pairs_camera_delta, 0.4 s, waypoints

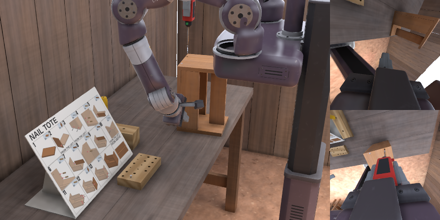R 98 -402 1858, -1 90 43, 37 -39 84, 46. L 62 27 1502, 33 28 90, 20 -95 23, 0. Base. Camera 1663, 0 -91 -42

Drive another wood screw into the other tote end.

R: position x=-1 y=+10 z=+4 grip=-10 | base forward=+0 left=+0 turn_left=+0.0
